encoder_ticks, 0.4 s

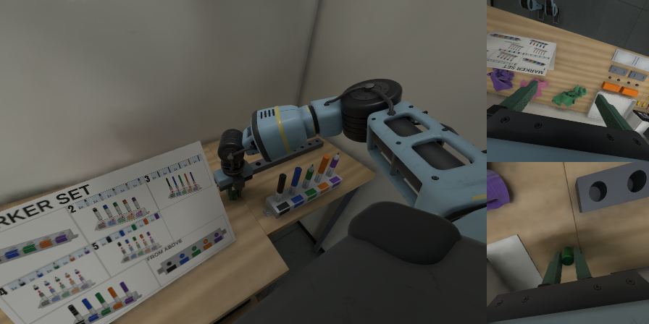R joints 121 37 -116 94 -88 66 58, 529 -214 23, 1 0 -100, -4 -100 0, 23. L joints 4 141 40 73 134 -107 19, 464 374 490, 0 0 -100, 0 100 0, 110. Torso joints 411. Base. Head -31 42. Camera 183 -43 524, 63 -38 -67, -51 -86 0
3423,2469,725,3120,1046,2799,2709,23,2096,3656,2509,2880,3576,827,2260,110,411,0,0,2048,1697,2530

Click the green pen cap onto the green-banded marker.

3431,2473,728,3126,1050,2806,2709,0,2096,3656,2509,2880,3576,827,2260,110,411,0,0,2048,1697,2530
